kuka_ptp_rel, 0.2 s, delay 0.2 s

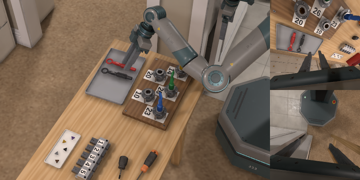R joints 38 15 -73 123 45 -114 90, 362 1 781, 0 0 -100, 0 100 0, 128. L joints 37 51 -23 100 33 -103 51, 645 557 940, 31 37 -88, -60 79 13, 30. Torso joints 740. Camera 78 1678 2353, 26 -56 -78, -90 -43 0

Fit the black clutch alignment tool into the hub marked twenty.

L: PTP_REL {A1 4.61, A2 -3.06, A3 -1.97, A4 -9.98, A5 3.33, A6 0.92, A7 -9.39}
